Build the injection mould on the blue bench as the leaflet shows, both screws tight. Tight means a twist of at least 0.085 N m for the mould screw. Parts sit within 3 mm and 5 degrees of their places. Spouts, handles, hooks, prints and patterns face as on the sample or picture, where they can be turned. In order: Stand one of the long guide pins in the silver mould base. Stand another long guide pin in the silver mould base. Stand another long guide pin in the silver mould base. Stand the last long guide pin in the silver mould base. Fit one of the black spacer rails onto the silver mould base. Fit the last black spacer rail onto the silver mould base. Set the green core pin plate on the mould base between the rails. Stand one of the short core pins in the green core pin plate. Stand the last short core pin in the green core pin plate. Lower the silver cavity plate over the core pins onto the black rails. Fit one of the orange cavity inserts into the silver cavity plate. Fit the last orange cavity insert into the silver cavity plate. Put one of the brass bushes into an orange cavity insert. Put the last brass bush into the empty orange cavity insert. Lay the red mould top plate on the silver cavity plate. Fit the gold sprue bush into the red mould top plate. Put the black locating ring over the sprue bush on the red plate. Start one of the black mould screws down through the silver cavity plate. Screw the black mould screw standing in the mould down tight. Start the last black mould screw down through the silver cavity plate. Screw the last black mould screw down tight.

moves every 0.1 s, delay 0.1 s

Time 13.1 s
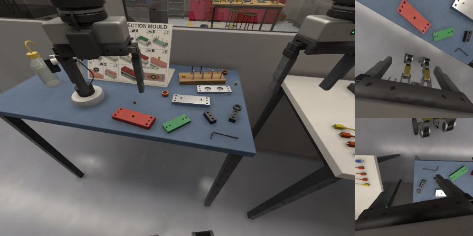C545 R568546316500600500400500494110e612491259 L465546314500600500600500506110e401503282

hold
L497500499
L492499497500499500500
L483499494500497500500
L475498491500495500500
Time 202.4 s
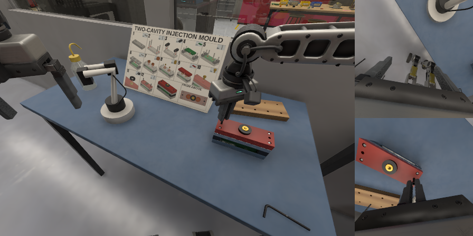C545 R536581327501600501405501469009e599518294 L432550303500600500597500526110e378513259

hold
R500501500
R500504500
R500507500e500499500
R500509500
R500508500
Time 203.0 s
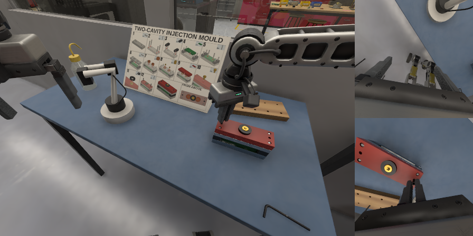C545 R536583327501600501405501469009e599518294 L432550303500600500597500526110e378513259

R500508500
R500506500
hold
hold
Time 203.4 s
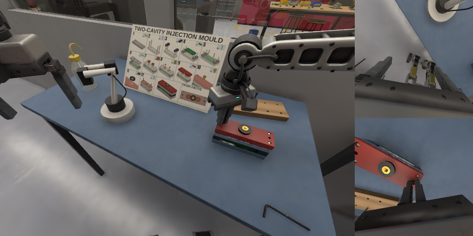C545 R536585327500600500405500469009e599519294 L432550303500600500597500526110e378513259

hold
R500503500501516500500
R500503500501532500500
R500503500500544500500
R500503500500550500500e500498500
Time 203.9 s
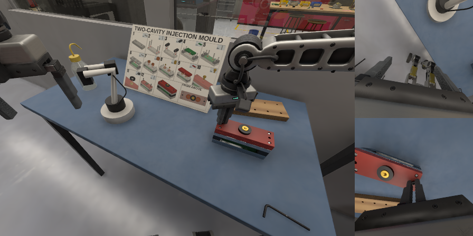C545 R536585327501600501400501491009e599519294 L432550303500600500597500526110e378513259

R500503500500554501500
R500503500500555501500e499497500
R500503500501555501500
R499503500501554501500
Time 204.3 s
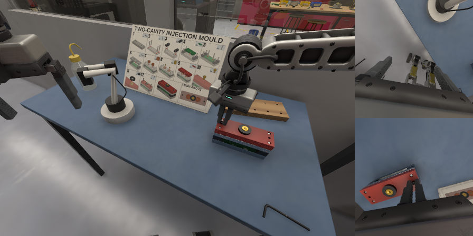C545 R536585327501600501422500562009e599518294 L432550303500600500597500526110e378513259

R499503500501554501500e498496500
R499503501500555501500
R499503501501555501500
R499503501501554501500e499496500
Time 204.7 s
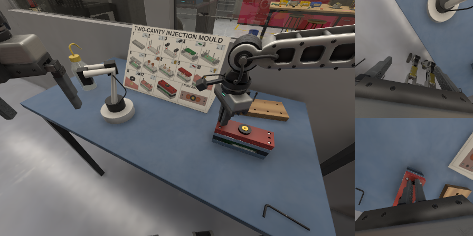C545 R537585327501600501489500599009e598516294 L432550303500600500597500526110e378513259

R499503501501554501500
R499503501501555501500
R499503502501555501500
R499503502501555501500e497495500
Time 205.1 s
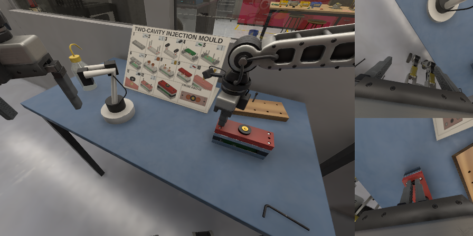C545 R537586327501600501564499577009e598515294 L432551303500600500597500525110e378513259

R499503502501555501500
R499503502501554501500
R499503502501554500500
R500503502501555500500e496495501
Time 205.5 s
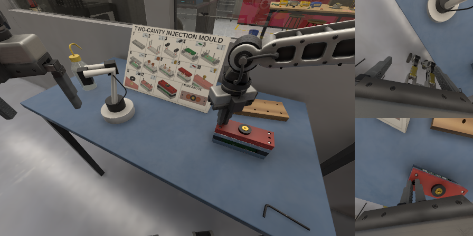C545 R536585327501600500600499509009e598512294 L432550303500600500597500526110e378513259

R500503503501555501500
R500503502501555501500
R500503502501555500500e497494500
R500503502501554500500
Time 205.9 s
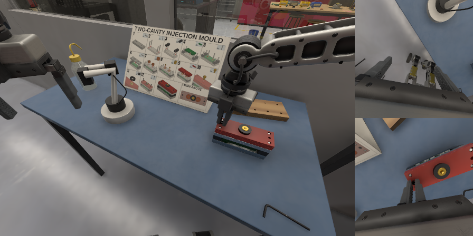C545 R536585327500600501576500435009e597510294 L432550303500600500597500526110e378513259

R501503502501554500500
R501503502501552500500
R501503502501541500500e497495500
R501503502501527500500
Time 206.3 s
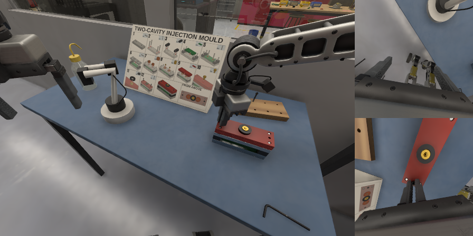C545 R536585327501600501508501400009e596508293 L432550303500600500597500525110e378513259

R501503501500513500500
hold
hold
R501503501500500500510
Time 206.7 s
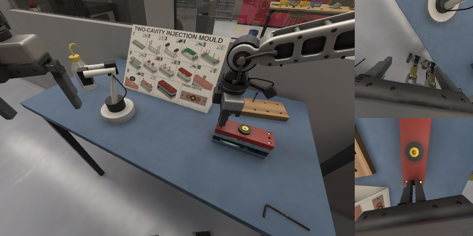C545 R536586327501600501484501401009e595507293 L432550303500600500597500526110e378513259

hold
hold
hold
hold
R500498500500500501500
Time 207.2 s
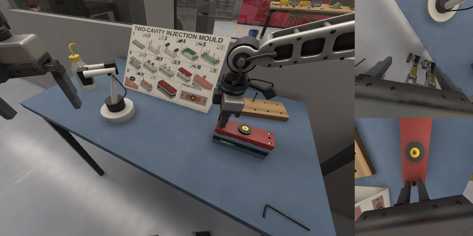C545 R536586327501600501484501401019e595507293 L432550303500600500597500526110e378513259

R500497500499497501500
R500498500499482501500
R500500500500465500500
R500500500500453500500
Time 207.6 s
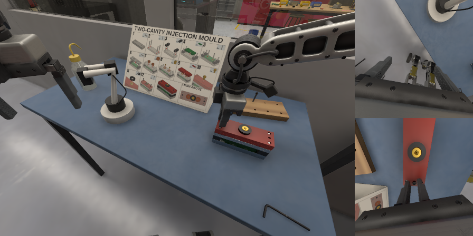C545 R536585327500600500494500400019e596508293 L432550303500600500597500526110e378513259

R500500500500447500500e502504500
R501500500500445500500
R500500500500445500500
R500500500500444500500
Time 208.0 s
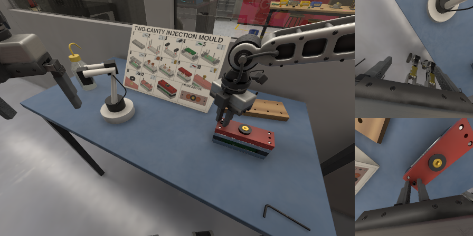C545 R536585327500600500563500423019e597510293 L432550303500600500597500526110e378513259

R500500500500444500500e503504500
R500500500500444501500
R499500500500444501500
R500501500500445500500e502504500
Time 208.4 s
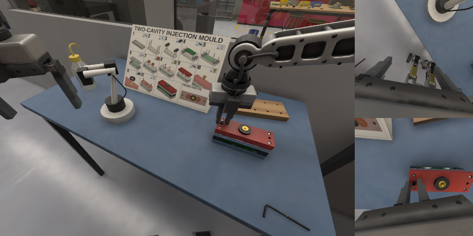C545 R536585327500600500600500494019e598513293 L432550303500600500597500525110e378513259

R500500500501445500500
R500500500501444500500
R500500500500444500500
R500500500500445500500e501502500
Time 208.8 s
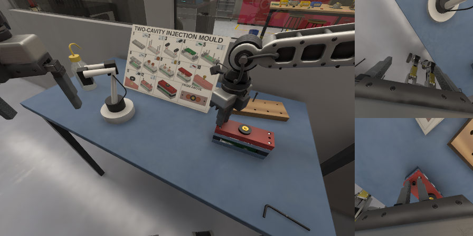C545 R536585327500600500572500569019e598515294 L432550303500600500597500526110e378513259

R500500500500445500500
R500500500500444500500
R500500500500444500500
R500500501500445500500e499502501
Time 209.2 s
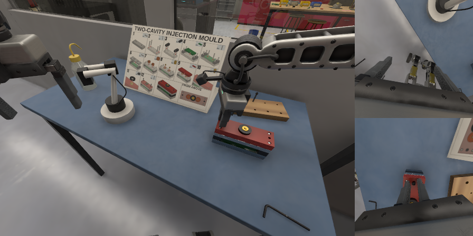C545 R536585327500600500499500600019e599517294 L432550303500600500597500526110e378513259

R500500500500445500500
R500500500500444500500
R500500500500444500500
R500500500500444500500e501503500
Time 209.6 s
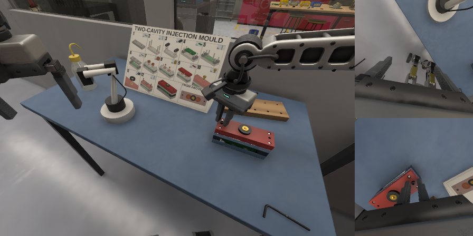C545 R536585327500600500426500568019e599518294 L432550303500600500597500526110e378513259

R500500500500444500500
R500500500500445500500
R500501500500445500500e500500500
R500500500500444500500
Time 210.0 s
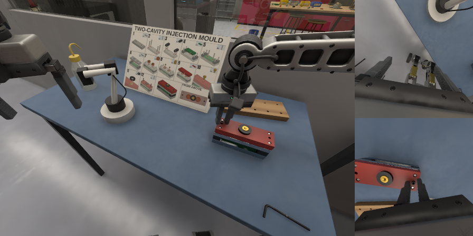C545 R536585327500600500400500492019e600520294 L432550303500600500597500526110e378513259

R500499500500447500500
R501500500500462500500
R500500500500478500500
R500501500500490500500
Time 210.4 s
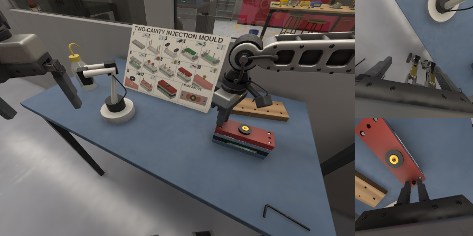C545 R536585327500600500430500428019e600521294 L432550303500600500597500526110e378513259

hold
R500500500
R500500500500500500482
hold
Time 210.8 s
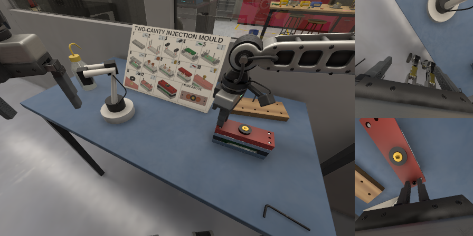C545 R536585327500600500437500422019e600521294 L432550303500600500597500526110e378513259

hold
R500500500
R500500500500503500500
R500500500500515500500
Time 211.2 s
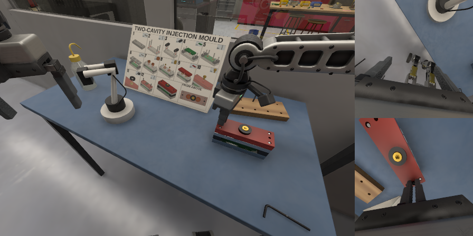C545 R536585327500600500437500422009e600521294 L432550303500600500597500526110e378513259

R500500500500530500500
R500500500500542500500e499496500
R500500500500548500500
R500500500500551500500
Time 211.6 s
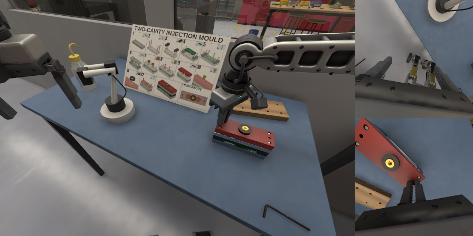C545 R536585327500600500412500452009e600520294 L432550303500600500597500526110e378513259

R500500500500552500500e499497500
R500500500500552500500
R500500500499552500500
R499500500499552500500e499496500
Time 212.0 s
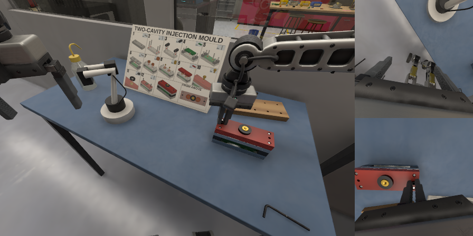C545 R536586327500600500403500526009e600519294 L432550303500600500597500526110e378513259

R499500500500553500500
R499500500500553500500
R499500500500552500500e498495500
R499500500500552500500
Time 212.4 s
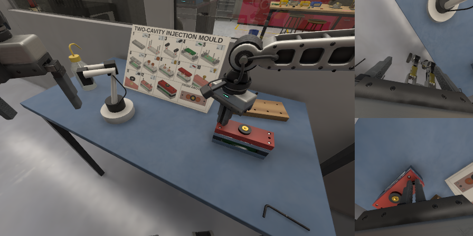C545 R536586327500600500449500586009e599518294 L432550303500600500597500526110e378513259

R499500500500552500500
R499500500500552500500
R499500501500552500500e498494500
R499500501500552500500
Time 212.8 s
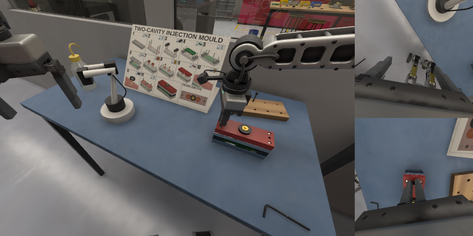C545 R536585327500600500523500597009e599516294 L432550303500600500597500526110e378513259

R499500501500552500500
R499500501500552500500
R499500501500552500500e497494500
R499500501500552500500
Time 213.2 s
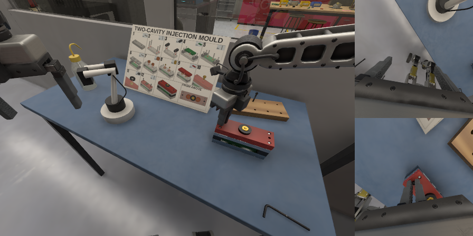C545 R536586327500600500584500554009e598515294 L432550303500600500597500525110e378513259

R499500501500552500500
R499500501500553500500
R500500501500553500500e497493500
R500500501500552500500
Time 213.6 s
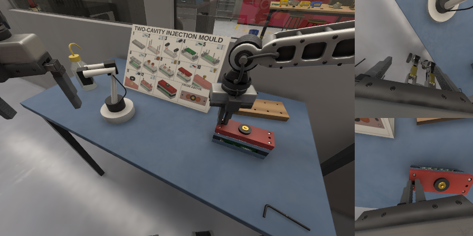C545 R536585327500600500598500480009e598513293 L432550303500600500597500526110e378513259

R500500501500552500500
R500500501500552500500
R500500501500552499500
R500500501500552500500e495492500
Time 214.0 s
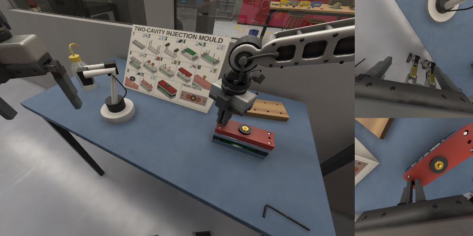C545 R536586327499600500556500417009e597510293 L432550303500600500597500525110e378513259

R500500501500550500500
R500500501500539500500
R500500501500525500500
R500500500500512500500
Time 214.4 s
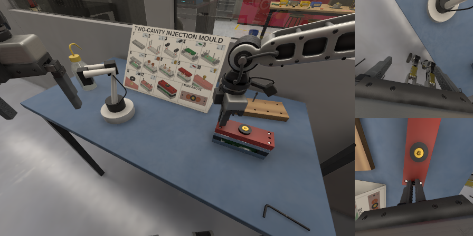C545 R536586327500600500490500400009e596508293 L432550303500600500597500526110e378513259

hold
hold
R500500500500499500510
hold
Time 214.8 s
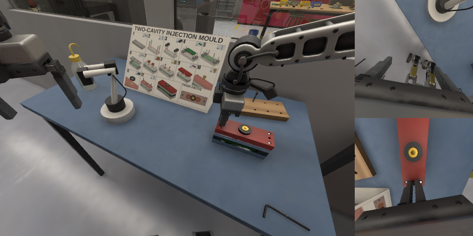C545 R536586327500600500480500402009e596507293 L432550303500600500597500526110e378513259

hold
hold
R501500500500498500500
R501500500500483500500
R500500500500467500500
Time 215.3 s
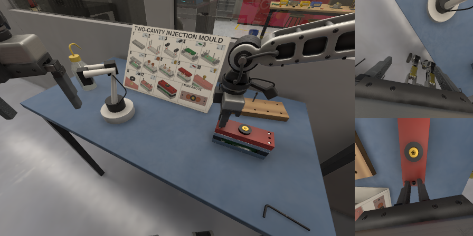C545 R536586327500600500481500402019e596507293 L432550303500600500597500526110e378513259

R500500500500456500500
R500500500500450500500e501504501
R500500500500448500500
R499500500500448500500
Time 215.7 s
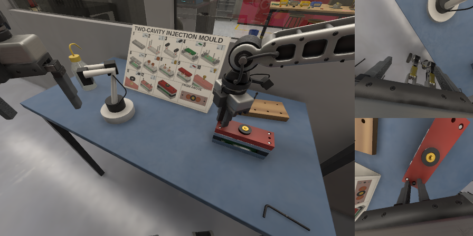C545 R536586327500600500540500408019e597510293 L432550303500600500597500525110e378513259

R500500500500448500500
R500500500500448500500
R500500500500448500500e501503500
R500500500500448500500
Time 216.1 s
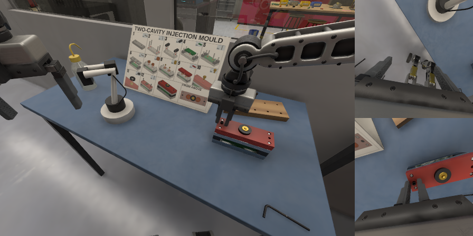C545 R536586327500600500592500462019e597513294 L432551303500600500597500525110e378513259

R500500500500448500500
R500500500500448501500
R500500500500448501500e501502500
R500500500500448500500
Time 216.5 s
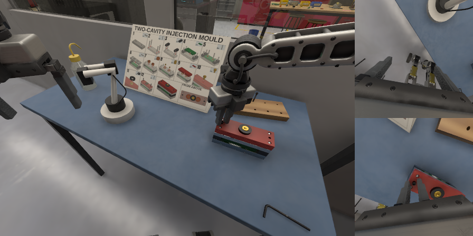C545 R536585327500600500593500537019e598514294 L432550303500600500597500526110e378513259

R500500500500447500500
R500501500500448500500
R500500500500448500500
R500500500500448500500e501502500
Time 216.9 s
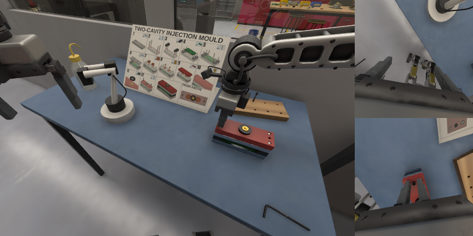C545 R536586327500600500541500591019e598516294 L432550303500600500597500525110e378513259

R500500500500448501500
R500500500500448501500
R500500500500448500500
R500500500500448500500e500501500
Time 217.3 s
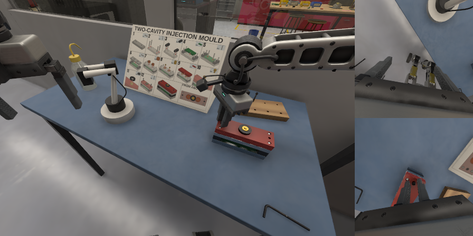C545 R536586327500600500466500594019e599518294 L432550303500600500597500526110e378513259

R500500500500448500500
R500500500500448500500
R500500500500448500500
R500500500500447500500e501501500
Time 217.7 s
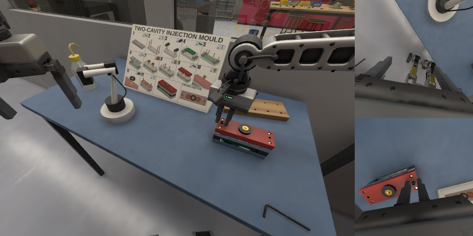C545 R536585327500600500410500544019e599519294 L432550303500600500597500526110e378513259

R500500500500447500500
R500500500500448500500
R500500500500448500500
R500500500500451500500e500501500
